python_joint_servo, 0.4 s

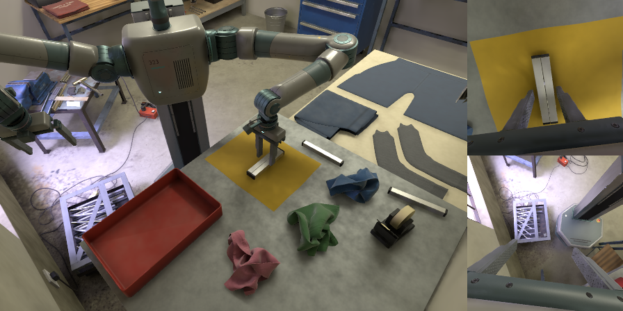R joints -15 120 18 120 -53 94 -145, 350 -439 221, -37 0 -93, 0 100 0, 128. L joints 99 57 -105 131 -92 81 13, 460 272 42, 0 0 -100, -86 -50 0, 52. Torso joints 660. Base. Camera 1181 0 887, -67 14 -73, 25 97 -5
right.servo_j([-0.268, 2.087, 0.306, 2.101, -0.917, 1.642, -2.536])
right.gripper.move(0.128)
left.servo_j([1.723, 0.992, -1.838, 2.279, -1.603, 1.409, 0.235])
left.gripper.move(0.052)
torso.move(0.660)
base.move(0.000, 0.000, 0.000)

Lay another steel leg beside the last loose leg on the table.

right.servo_j([-0.268, 2.088, 0.306, 2.102, -0.917, 1.642, -2.535])
left.servo_j([1.831, 1.047, -1.785, 2.209, -1.488, 1.513, -0.059])
